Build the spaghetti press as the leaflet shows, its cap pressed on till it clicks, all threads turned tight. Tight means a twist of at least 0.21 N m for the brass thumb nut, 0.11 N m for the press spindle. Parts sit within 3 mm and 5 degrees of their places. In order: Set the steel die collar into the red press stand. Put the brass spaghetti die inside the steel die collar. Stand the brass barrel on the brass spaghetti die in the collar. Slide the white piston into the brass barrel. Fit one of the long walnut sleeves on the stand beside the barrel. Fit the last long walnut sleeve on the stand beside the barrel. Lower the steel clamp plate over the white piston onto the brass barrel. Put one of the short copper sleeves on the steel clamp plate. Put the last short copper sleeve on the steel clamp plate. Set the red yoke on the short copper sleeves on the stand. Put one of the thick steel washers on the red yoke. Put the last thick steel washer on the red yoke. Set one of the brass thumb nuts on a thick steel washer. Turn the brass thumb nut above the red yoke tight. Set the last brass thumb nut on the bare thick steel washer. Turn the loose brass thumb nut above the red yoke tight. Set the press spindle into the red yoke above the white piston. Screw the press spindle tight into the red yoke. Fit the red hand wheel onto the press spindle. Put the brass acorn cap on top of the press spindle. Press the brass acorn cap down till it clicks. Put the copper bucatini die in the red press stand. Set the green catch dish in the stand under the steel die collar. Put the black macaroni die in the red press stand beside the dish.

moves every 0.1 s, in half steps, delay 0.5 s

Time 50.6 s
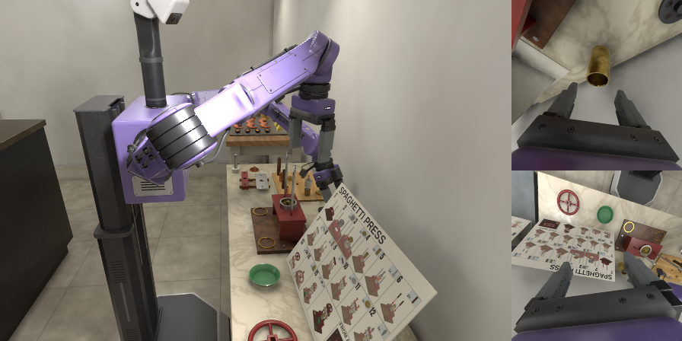C524 R531569425500600500449500586094e470542375 L573641487537585463570500571069e493562559

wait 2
L500510500
L501524503
L501542503
L501550503
L499550502
L499542502
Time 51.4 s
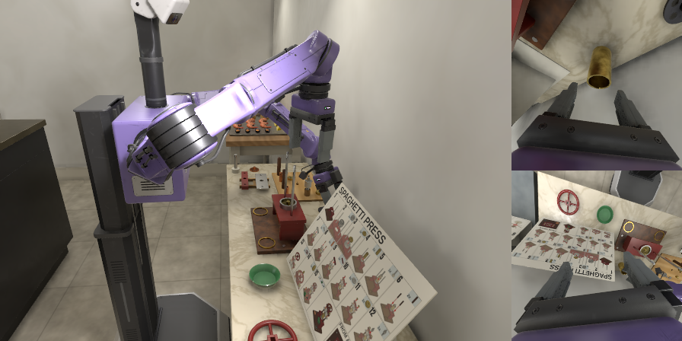C524 R531569425500600500449500586094e470542375 L572642487537585463570500571069e494563558

L499528502
L500516500
hold
hold
hold
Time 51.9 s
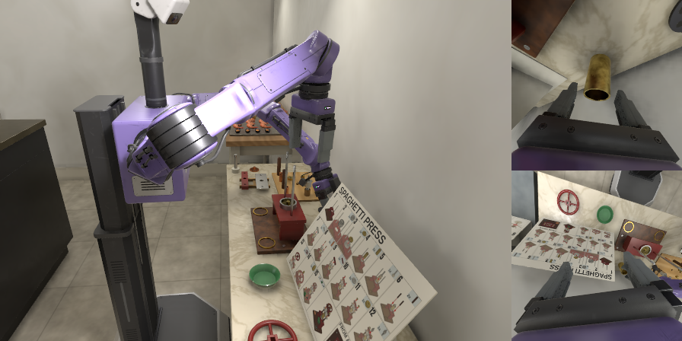C524 R531569425500600500449500586094e470542375 L573650487537585463570500571069e494567557

L500500500500500500460
L500500500500500500460
L500500500500500500460
L500500500500500500490
L499500502500500500490
L499500502500500500490
